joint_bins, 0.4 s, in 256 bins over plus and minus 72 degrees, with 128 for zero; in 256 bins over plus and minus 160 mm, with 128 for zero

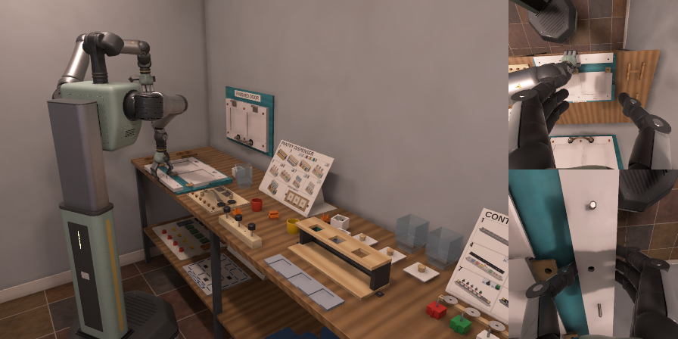R joints 85 -11 -123 62 -59 12 19, 519 82 850, -4 1 -100, -85 53 4, 47, tips 0 -28 144, 23 37 146, 0 37 147, -23 37 146. L joints 140 18 -133 83 -75 50 13, 577 193 1278, -1 0 -100, 63 77 -1, 76, tips 0 48 145, 23 -46 147, 0 -46 146, -23 -46 147. Torso joints 829. Base. Camera -1225 -1312 1619, 86 40 -32, 42 -91 0

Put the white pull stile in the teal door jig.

128 129 128 129 128 128 128 65 128 128 128 128 128 128 128 128 128 128 128 128 128 128 128 128 128 128 128 155 128 128 128 128 128 128 128 128 128 128 128 128 128 128 128 128
